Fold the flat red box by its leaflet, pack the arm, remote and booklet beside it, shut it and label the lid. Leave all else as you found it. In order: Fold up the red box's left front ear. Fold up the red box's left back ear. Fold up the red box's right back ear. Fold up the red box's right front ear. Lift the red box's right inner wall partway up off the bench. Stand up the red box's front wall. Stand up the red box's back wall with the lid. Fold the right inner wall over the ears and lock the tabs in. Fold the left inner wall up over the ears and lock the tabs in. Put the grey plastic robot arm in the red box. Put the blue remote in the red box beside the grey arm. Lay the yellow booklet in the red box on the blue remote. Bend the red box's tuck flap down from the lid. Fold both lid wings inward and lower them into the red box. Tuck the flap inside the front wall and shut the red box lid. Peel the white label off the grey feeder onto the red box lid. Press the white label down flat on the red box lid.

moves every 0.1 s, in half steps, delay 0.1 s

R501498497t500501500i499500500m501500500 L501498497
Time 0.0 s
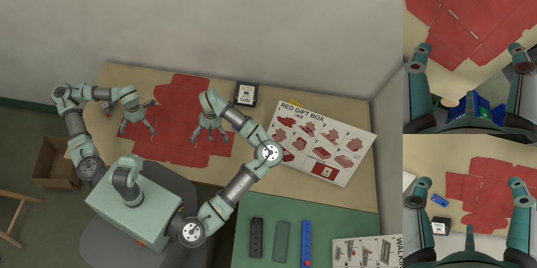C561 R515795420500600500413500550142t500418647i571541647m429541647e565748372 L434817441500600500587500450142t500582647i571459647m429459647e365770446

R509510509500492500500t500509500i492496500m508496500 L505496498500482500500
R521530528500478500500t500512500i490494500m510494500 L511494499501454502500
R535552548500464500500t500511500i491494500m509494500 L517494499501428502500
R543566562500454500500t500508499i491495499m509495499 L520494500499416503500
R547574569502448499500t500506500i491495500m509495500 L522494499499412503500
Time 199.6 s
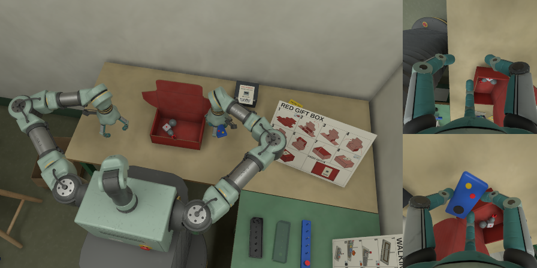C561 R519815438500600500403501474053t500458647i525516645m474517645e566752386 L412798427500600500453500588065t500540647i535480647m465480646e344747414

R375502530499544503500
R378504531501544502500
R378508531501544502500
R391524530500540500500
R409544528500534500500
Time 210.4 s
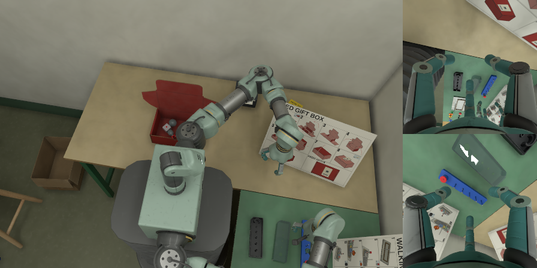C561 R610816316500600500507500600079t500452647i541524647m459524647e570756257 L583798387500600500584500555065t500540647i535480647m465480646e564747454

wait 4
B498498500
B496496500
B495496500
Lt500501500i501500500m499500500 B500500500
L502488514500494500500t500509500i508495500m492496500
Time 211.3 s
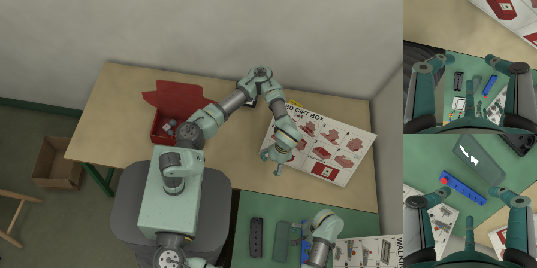C561 R608816315500600500507500600079t500452647i541524647m459524647e569756256 L581798386500600500583500555065t500540647i535480647m465480646e563747453

L517476543500484500500t500518500i515491500m485491500
L525460570500474500500i514491500m486491500
L522442587500468500500t500510500
L523434593500464500500m496498500
L527432598500464500500
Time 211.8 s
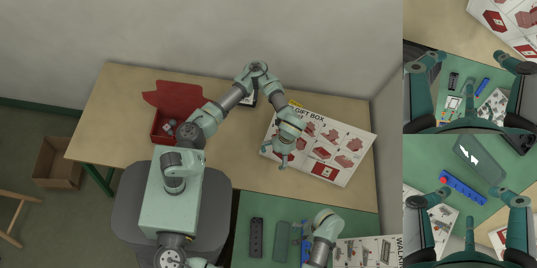C561 R609816315500600500507500600079t500452647i541524647m459524647e570756257 L585793396500600500576500565098t500557647i549471647m451471647e557745459

L531434598502462499500i501500500
L532434600502462499500
L531438602502462499500
L529440603502462499500
L527452608502462499500
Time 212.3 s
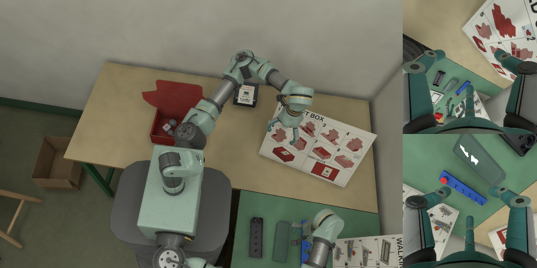C561 R609816315500600500507500600079t500452647i541524647m459524647e570756256 L592779417500600500556500583101t500558647i551471647m449471647e546739467

L526466611502462499500
L526480615502462499500
L527486617502462499500
L528490619502462499500
L527490617502462499500
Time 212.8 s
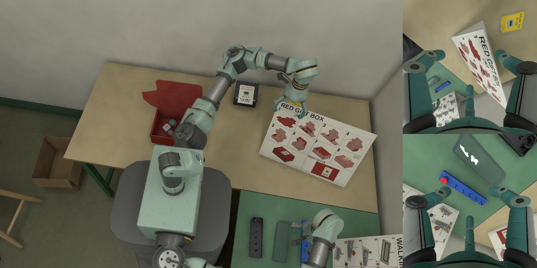C561 R609816315500600500507500600079t500452647i541524647m459524647e570756256 L598773441500600500530500595101t500559647i551471647m449471647e539737471

L528500615502462499500
L533512610502460499500
L538534603502460499500
L544550596502462499500
L547566584502462499500
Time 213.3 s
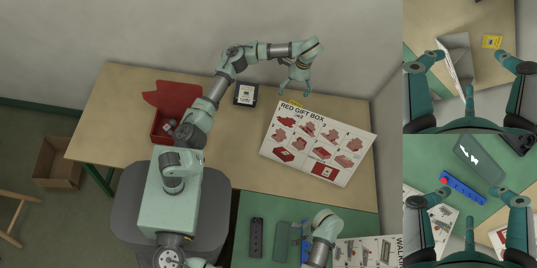C561 R609816315500600500507500600079t500452647i541524647m459524647e570756256 L605774466500600499502501600101t500559647i551471647m449471647e539738471

L549576574502462499500
L551588554501462497500
L552596536501462497500
L548592518501466497500
L540578506502470499500
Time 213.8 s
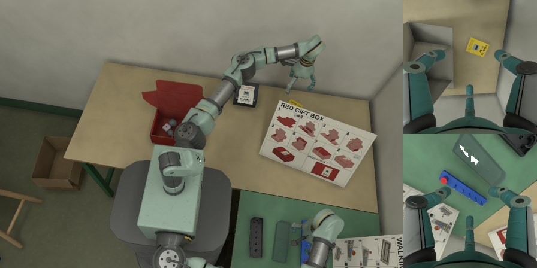C561 R609816315500600500507500600079t500452647i541524647m459524647e570756256 L616791481500600499474501597101t500559647i551471647m449471647e548744467

L527552501502480499500
L513526499
hold
hold
hold
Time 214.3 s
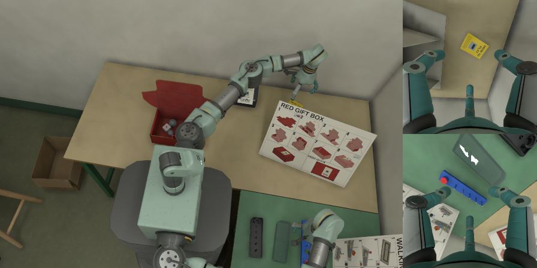C561 R609816315500600500507500600079t500452647i541524647m459524647e570756256 L622803482500600500461500592101t500559647i551471647m449471647e554750462

hold
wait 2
R497498499 L495496494
L495494494
hold
hold
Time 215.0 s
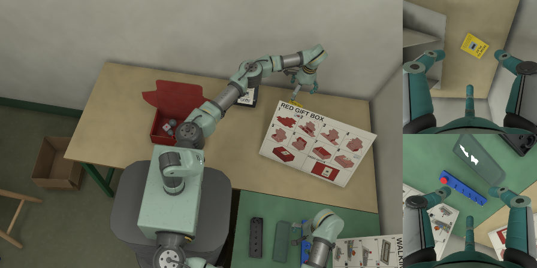C561 R609816315500600500507500600079t500452647i541524647m459524647e570756256 L622803482500600500461500592101t500559647i551471647m449471647e554750463

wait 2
R497496499 L497502497
Re501504506 L497508497e507512492
Re501508506 L497518497e507522492
Re501512506 L497528497e507534492
Re501514506 L497534497e507540492
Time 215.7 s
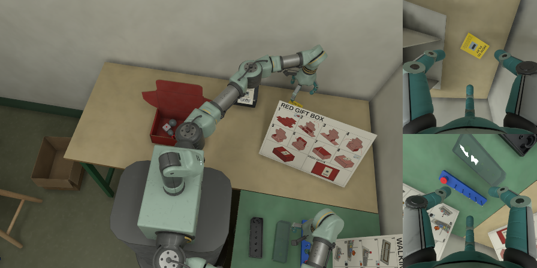C561 R609816315500600500507500600079t500452647i541524647m459524647e570756256 L622804482500600500461500592101t500559647i551471647m449471647e554751463

Re498512505 L497540497e506544493
Re500516509 L497542497e506546493
Re499516507 L497544497e506548493
Re499516507 L497542497e507548492
Re499514507 L497540497e507546492
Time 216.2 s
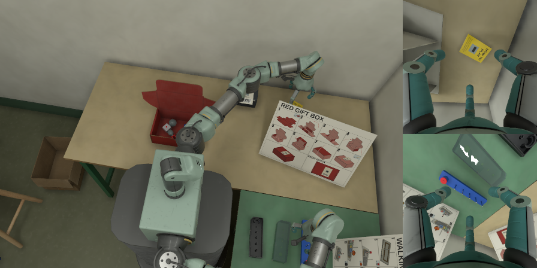C561 R609816315500600500507500600079t500452647i541524647m459524647e569760257 L622814482500600500461500592101t500559647i551471647m449471647e554762463

R497498497e500516509 L497536497e507542492
Re500516509 L497530497e507538492
Re500512509 L497520497e507528492
Re500508509 L497510497e507518492
hold
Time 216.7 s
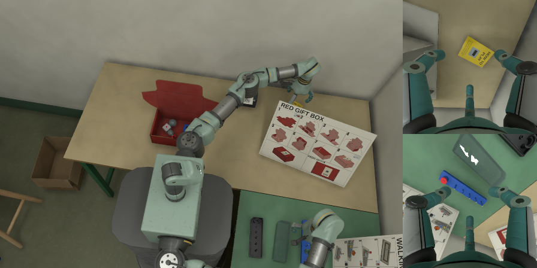C561 R609816315500600500507500600079t500452647i541524647m459524647e569762257 L622822482500600500461500592101t500559647i551471647m449471647e554768463

hold
hold
hold
L498522496
L498546496
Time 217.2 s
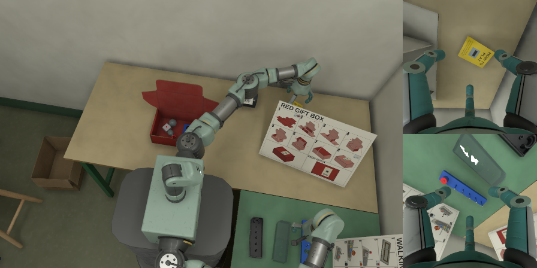C561 R609815315500600500507500600079t500452647i541524647m459524647e569762257 L622822482500600500461500592101t500559647i551471647m449471647e554769463

L500570496
L501574497
L500574496
L498566496
L497560497
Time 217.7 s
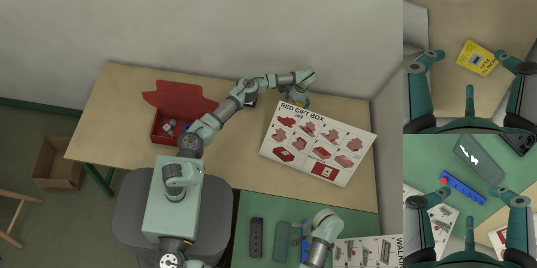C561 R609816315500600500507500600079t500452647i541524647m459524647e569762257 L623837482500600500461500592101t500559647i551471647m449471647e555776462

L497552497
L497542497
L497530499
L497516499
hold
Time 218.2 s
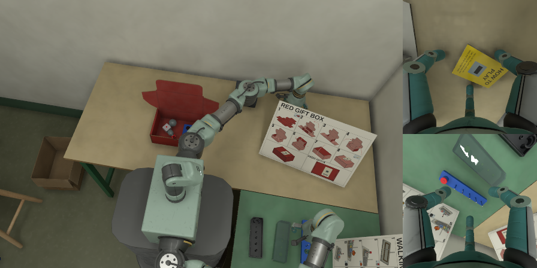C561 R609816315500600500507500600079t500452647i541524647m459524647e569762257 L623847482500600500461500592101t500559647i551471647m449471647e555782462

L497498497
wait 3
Lt500495500i496502500m504502500
hold
Li496502500m504502500
Li496502500m504502500
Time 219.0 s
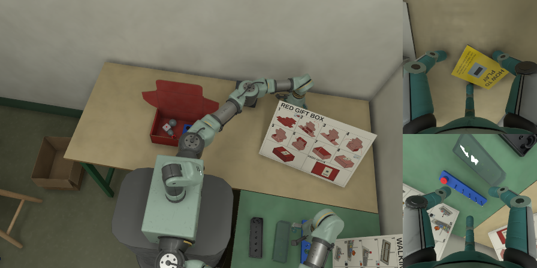C561 R609816315500600500507500600079t500452647i541524647m459524647e569762257 L623848482500600500461500592092t500554647i547473647m453473647e555782462

Lt500499500i496503500m504503500
Lt500498500i496503500m504503500
Li496503500m504503500
Lt500497500i496502500m504502500
Lt500496500i496502500m504502500
Lt500496500i496502500m501500500
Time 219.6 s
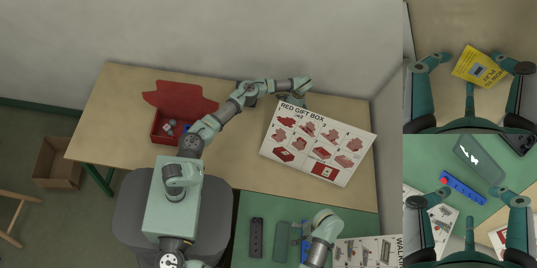C561 R609816315500600500507500600079t500452647i541524647m459524647e569762257 L623848482500600500461500592083t500552647i542476647m458476647e555782462

Lt500501500i496502500
Li496503500m499500500
Li496503500
Li495503500
Li495502500
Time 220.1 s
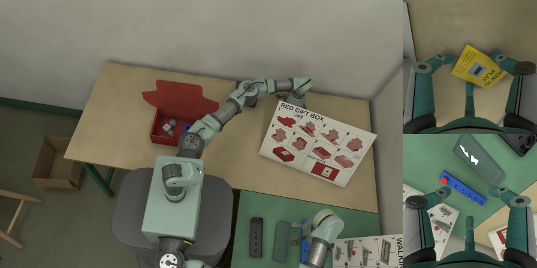C561 R609816315500600500507500600079t500452647i541524647m459524647e569762257 L623848482500600500461500592079t500552647i536480647m458475647e555782462

Li495502500
Li495503500
Li495503500
Li495503500
Li495503500
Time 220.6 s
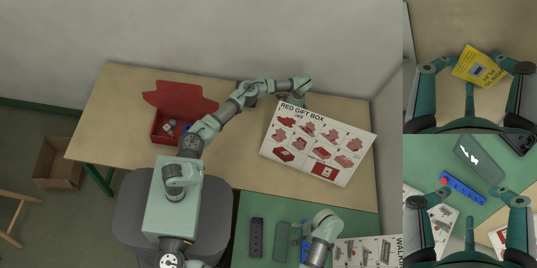C561 R609816315500600500507500600079t500452647i541524647m459524647e569762257 L623848482500600500461500592074t500552647i529483647m458475647e555782462

Lt500497500i496502499m504503500
Lt500494499i494504497m508505499
hold
Lt500493499i494503498m508505499
Li496502499
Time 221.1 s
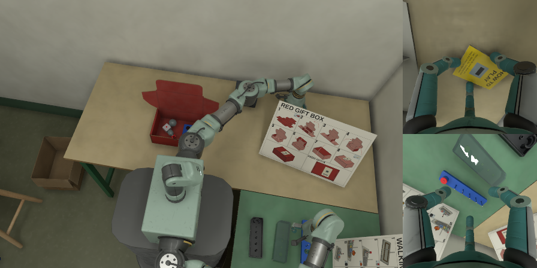C561 R609816315500600500507500600079t500452647i541524647m459524647e569762257 L623848482500600500461500592066t500550646i524487645m460477646e555782462

Lt500493500i495503499m508505499
Lt500493500i494503499m508505499
L497498497i493504498m509506498
Lt500493499i492504497m510506498
L497496499i491504497m511507498
hold
L497492499
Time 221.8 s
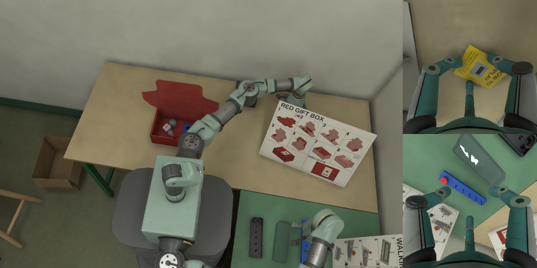C561 R609816315500600500507500600079t500452647i541524647m459524647e569762257 L623847481500600500461500592058t500545646i522488645m464478646e555782462

L497486497
L497476497
L495466498
L495462498
L497460497
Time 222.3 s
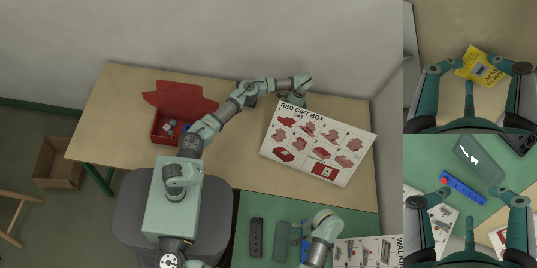C561 R609816315500600500507500600079t500452647i541524647m459524647e569762257 L623844482500600500461500592057t500545646i520488645m465478646e555780462

L497462497
L497468497
hold
hold
L497494497
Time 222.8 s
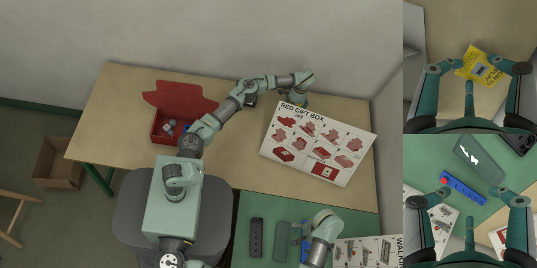C561 R609816315500600500507500600079t500452647i541524647m459524647e569762257 L623838482500600500461500592057t500545646i520488645m465478646e554777463

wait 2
R497494499 L498492496
R497482499e502486505 L498480496e506486495
R497464499e502468505 L497462497e506468495
R497444499e502448505 L497442497e506450495
R497434497e501440506 L495432498e506440495
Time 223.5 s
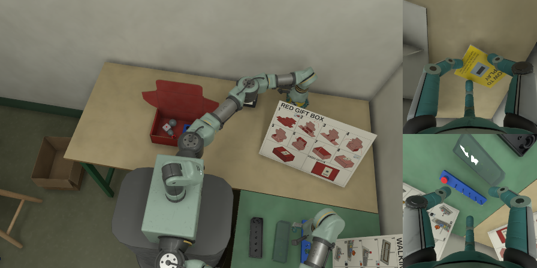C561 R609813315500600500507500600079t500452647i541524647m459524647e569760257 L623835482500600500461500592057t500545646i520488645m465478646e554775463

R497436497e501442506 L497434497e508444494
R498442496e501448506 L497442497e508450494
R499450498e502456505 L498450496e507456492
R499454498e502456505 L498452496e507456492
R497462499e504464505 L497460497e508460494
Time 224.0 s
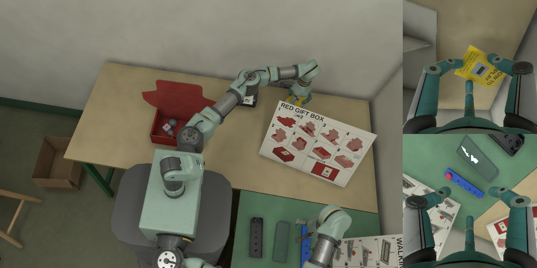C561 R609801315500600500507500600079t500452647i541524647m459524647e568748257 L623823482500600500461500592057t500545646i520488645m465478646e554763463

Re505480506
hold
hold
hold
hold
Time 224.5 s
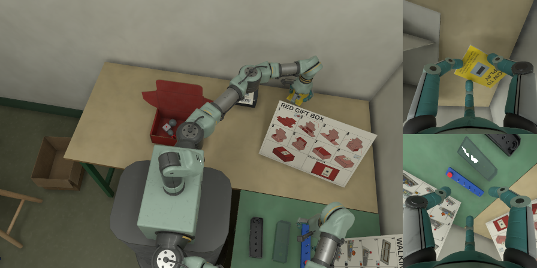C561 R609797315500600500507500600079t500452647i541524647m459524647e569744257 L623819482500600500461500592057t500545646i520488645m465478646e554758463

hold
L495490498
L490464498
L483436497
L478406495
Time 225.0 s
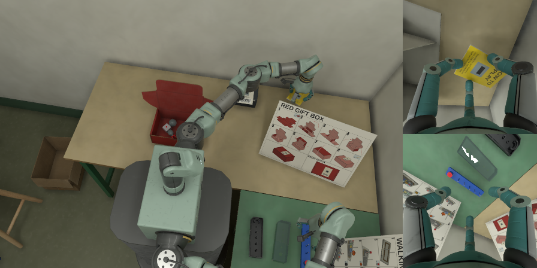C561 R609796315500600500507500600079t500452647i541524647m459524647e569744257 L623816482500600500461500592057t500545646i520488645m465478646e554757463

L473392495
L470384492
L468384488
L464388479500500500500
L461394467
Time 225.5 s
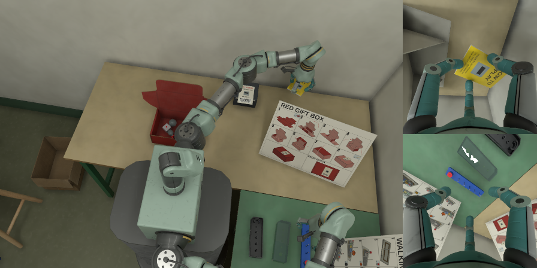C561 R609796315500600500507500600079t500452647i541524647m459524647e569744257 L617794480500600500461500592056t500545646i519489645m465478646e549747466

L455400450
L450408435
L447418423
L448428414500502500500e473466508
L452444403500506500500
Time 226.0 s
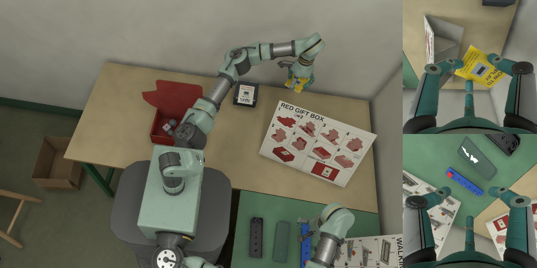C561 R609796315500600500507500600079t500452647i541524647m459524647e569744257 L608775469501600500461500592056t500545646i519489645m465478646e541739470

L455460393500510500500
L461480386499514503500
L464492382499516503500
L468502381498518501500
L468506381500520500500
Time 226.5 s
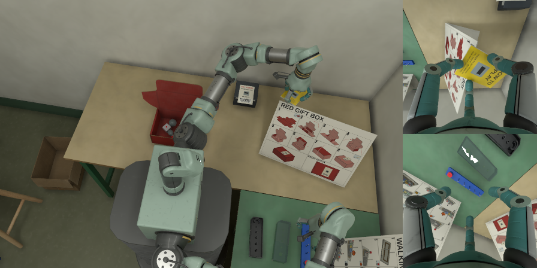C561 R609796315500600500507500600079t500452647i541524647m459524647e569744257 L599769444501600501470499596056t500545646i519489645m465478646e539736470

L468512383498522501500
L469516384498524501500
L469526389498526501500
L469536393500530500500
L469546398500532500500
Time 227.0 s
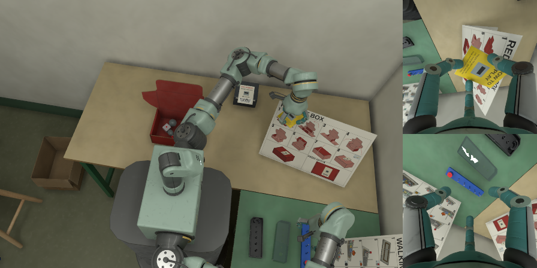C561 R609796315500600500507500600079t500452647i541524647m459524647e569743257 L594773422501600501486499599056t500545646i519489645m465478646e544737467

L470552401498536501500
L471556403498536501500
L472556405498536501500
L475550417498532501500
L478540433498526501500
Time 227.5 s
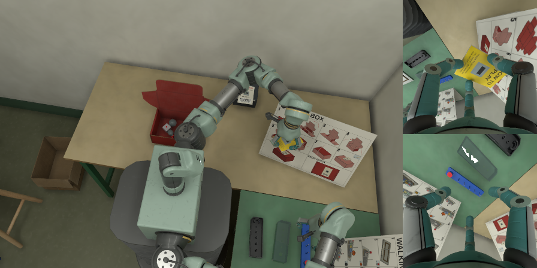C561 R609796315500600500507500600079t500452647i541524647m459524647e569743257 L588785402500600501511499599056t500545646i519489645m465478646e554742461

L485524458500518500500
L490510478
hold
hold
hold
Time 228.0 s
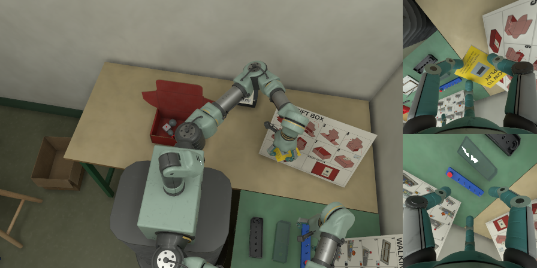C561 R609796315500600500507500600079t500452647i541524647m459524647e569743257 L586789395500600501521499598056t500545646i519489645m465478646e559745457

hold
hold
hold
L500498500
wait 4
L497496497 B498496500
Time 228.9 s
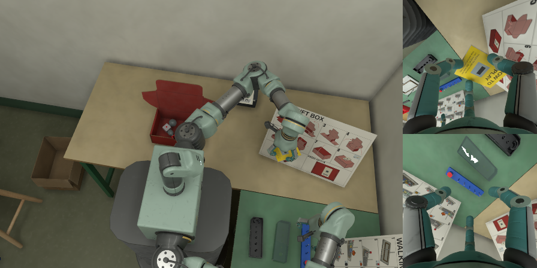C561 R609796315500600500507500600079t500452647i541524647m459524647e569743257 L586790395500600501521499598056t500545646i519489645m465478646e559745457

B492486500
B484472500
B478460500
B475454500
B476456500
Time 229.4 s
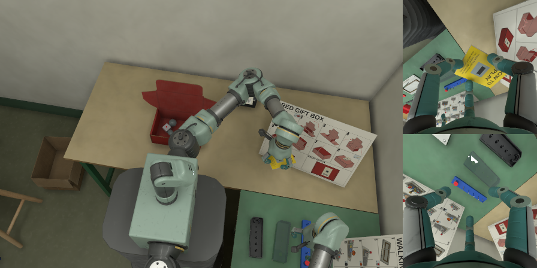C561 R601796304500600500507500600079t500452647i541524647m459524647e562743247 L578790384500600500522500598056t500545646i519489645m465478646e553745448

B480464500
B488478500
B496493502
B500500506
B500501512
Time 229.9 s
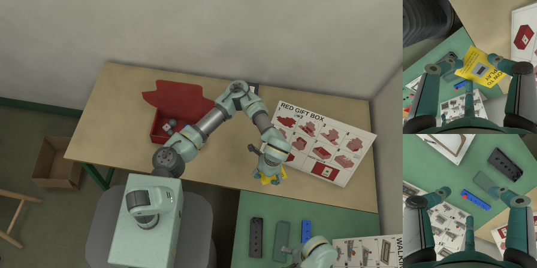C561 R592796292500600500507500600079t500452647i541524647m459524647e552744235 L569789371500600501521499598056t500545646i519489645m465478646e542745434

B499500519
B499500526
B498499533
B498499539
B498499546
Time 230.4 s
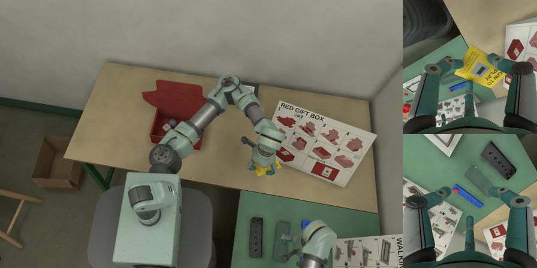C561 R593796305500600500497500600079t500452647i541524647m459524647e560743244 L562789382500600501511499599056t500545646i519489645m465478646e529745442

B498499552
B497499558
B496499563
B496499567
B496499572
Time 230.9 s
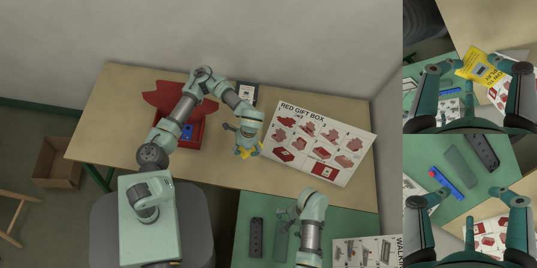C561 R592797330500600500478500598079t500452647i541524647m459524647e569743261 L547790400500600501492499600056t500545646i519489645m465478646e506745451

B496499576
B496498580
B496498582
B496498585
B496499587
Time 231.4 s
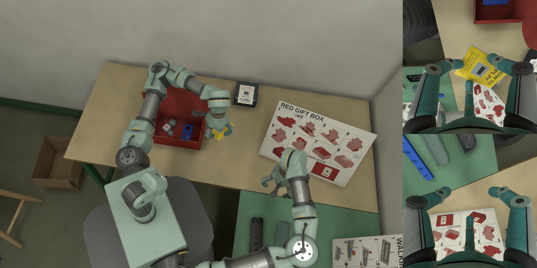C561 R579796369500600500449500586079t500452647i541524647m459524647e579743298 L515789421500600501462499592056t500545646i519489645m465478646e457745457

B496498588
B495498589
B495498589
B495499588
B496499587
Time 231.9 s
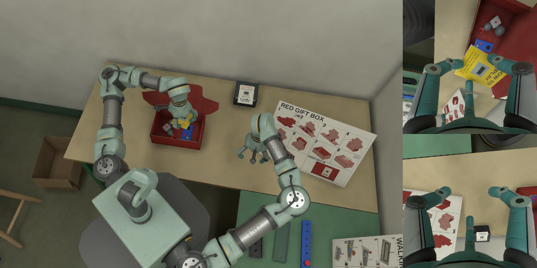C561 R557796399500600500427500568079t500452647i541524647m459524647e578743328 L481789431500600500437499578056t500545646i519489645m465478646e420745450

B496498586
B496498585
B496498582
B496499578
B496499574
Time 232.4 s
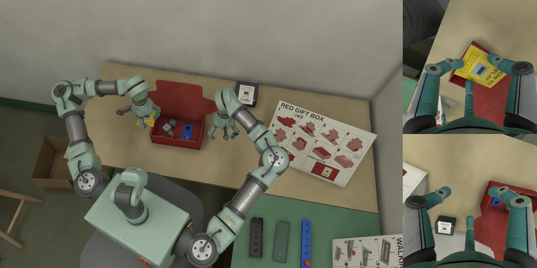C561 R523796425500600500408500540079t500452647i541524647m459524647e564743368 L440789430500600500415499553056t500545646i519489645m465478646e372745425

B496499570
B496498566
B497499561
B497499556
B498499550
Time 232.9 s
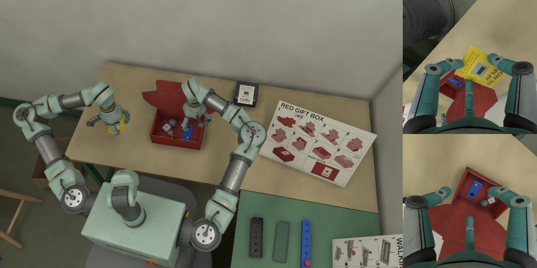C561 R497796435500600500402500520079t500452647i541524647m459524647e551743386 L415789422500600500406499533056t500545646i519489645m465478646e352745405

B498499543
B498499537
B498500531
B499500524
B499500516
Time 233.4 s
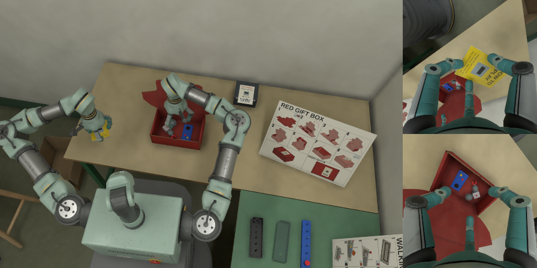C561 R478796438500600500400500505079t500452647i541524647m459524647e537743399 L399789414500600500402499519056t500545646i519489645m465478646e337745385

B499499510
hold
hold
hold
hold
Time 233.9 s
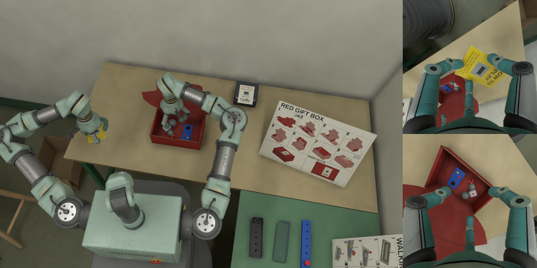C561 R476796438500600500400500503079t500452647i541524647m459524647e535743401 L398789413499600500402499517056t500545646i519489645m465478646e336745383

hold
R527496481500494500500t500507500i494497500m506497500 L529504506500498500500
R555494466500490500500t500512500i490494500m510494500 L560510516500496500500
R587492449500484500500t500512500i490494500m510494500 L593518526500494500500
R601492443500480500500t500513500i489494500m510494500 L609520532500494500500
